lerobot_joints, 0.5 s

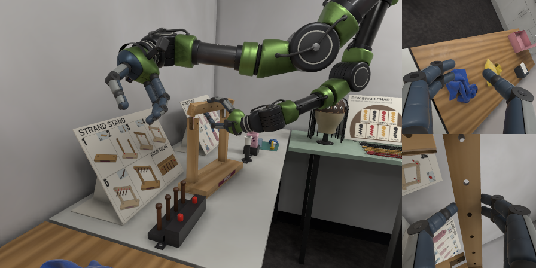R joints -41 11 62 -79 -48 98, 630 20 293, 92 -17 35, -35 3 94, 34, tips 0 -26 145, 12 25 146, -12 25 146. L joints 11 33 63 -75 -80 -138, 598 525 364, -40 63 -66, 49 76 42, 45, tips 0 32 145, 12 -31 147, -12 -31 147. Torso joints 820. Base. Camera 328 928 442, 33 -91 -25, -94 -35 3
{"right_j1.pos": -41.5, "right_j2.pos": 10.5, "right_j3.pos": 62.2, "right_j4.pos": -79.0, "right_j5.pos": -47.9, "right_j6.pos": 97.7, "right_grip.pos": 27, "right_thumb_x.pos": 0.0, "right_thumb_y.pos": -26.0, "right_thumb_z.pos": 144.7, "right_index_x.pos": 11.5, "right_index_y.pos": 24.8, "right_index_z.pos": 146.5, "right_middle_x.pos": -11.5, "right_middle_y.pos": 24.7, "right_middle_z.pos": 146.4, "left_j1.pos": 10.7, "left_j2.pos": 32.8, "left_j3.pos": 63.0, "left_j4.pos": -75.1, "left_j5.pos": -80.4, "left_j6.pos": -137.6, "left_grip.pos": 36, "left_thumb_x.pos": 0.0, "left_thumb_y.pos": 31.6, "left_thumb_z.pos": 145.4, "left_index_x.pos": 11.5, "left_index_y.pos": -30.8, "left_index_z.pos": 146.7, "left_middle_x.pos": -11.5, "left_middle_y.pos": -30.6, "left_middle_z.pos": 146.5, "t1.pos": 819.8, "forward.pos": 0.0, "left.pos": 0.0, "turn_left.pos": 0.0}

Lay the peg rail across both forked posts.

{"right_j1.pos": -41.9, "right_j2.pos": 12.1, "right_j3.pos": 58.4, "right_j4.pos": -81.6, "right_j5.pos": -48.0, "right_j6.pos": 100.5, "right_grip.pos": 15, "right_thumb_x.pos": 0.0, "right_thumb_y.pos": -1.9, "right_thumb_z.pos": 135.5, "right_index_x.pos": 11.5, "right_index_y.pos": 3.2, "right_index_z.pos": 138.7, "right_middle_x.pos": -11.5, "right_middle_y.pos": 3.1, "right_middle_z.pos": 138.7, "left_j1.pos": 10.7, "left_j2.pos": 32.8, "left_j3.pos": 63.0, "left_j4.pos": -75.1, "left_j5.pos": -80.4, "left_j6.pos": -137.6, "left_grip.pos": 36, "left_thumb_x.pos": 0.0, "left_thumb_y.pos": 32.2, "left_thumb_z.pos": 145.3, "left_index_x.pos": 11.5, "left_index_y.pos": -31.3, "left_index_z.pos": 146.7, "left_middle_x.pos": -11.5, "left_middle_y.pos": -30.2, "left_middle_z.pos": 146.5, "t1.pos": 819.8, "forward.pos": 0.0, "left.pos": 0.1, "turn_left.pos": 0.0}
